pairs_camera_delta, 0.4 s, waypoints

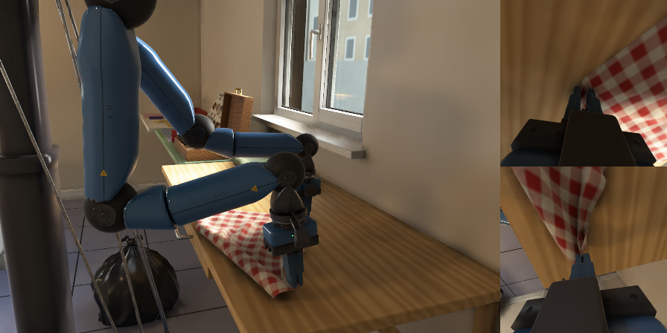R 88 222 782, 12 95 29, 93 -20 30, 2. L 162 155 1224, -1 97 25, -90 10 -43, 15. Base. Camera 1264, 2 -97 -25

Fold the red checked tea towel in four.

R: position x=+0 y=+0 z=+0 rotation rx=-0.1 ry=+0.0 rz=+0.1 grip=-2 | L: position x=-1 y=+3 z=+0 grip=-3 | base forward=+0 left=+0 turn_left=+0.0
